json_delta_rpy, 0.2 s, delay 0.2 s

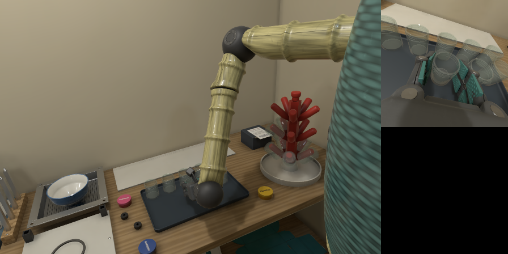R 690 -66 51, 78 -37 -50, -42 -91 0, 51. Camera 72 430 673, 70 -58 -42, -67 -74 -9

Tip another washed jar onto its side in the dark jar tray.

{"arm": {"position": {"x": 0.0, "y": -0.1, "z": 10.8}, "grip": 0.36}}
